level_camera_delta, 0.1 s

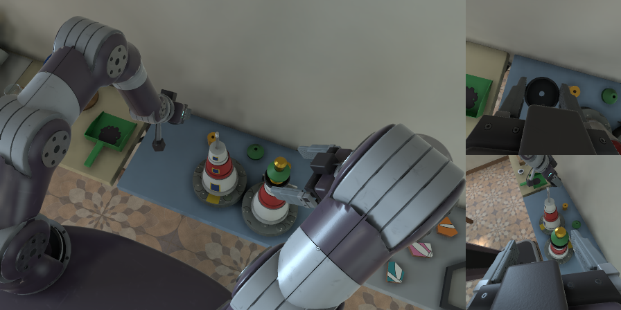R 118 734 334, -61 69 40, 55 1 83, 92. L -148 961 619, 15 85 51, 96 1 -29, 56. Base. Camera 1098, 0 89 45, 100 0 0

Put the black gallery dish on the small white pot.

R500500500500500500500 L520456478499514500488 B500500500
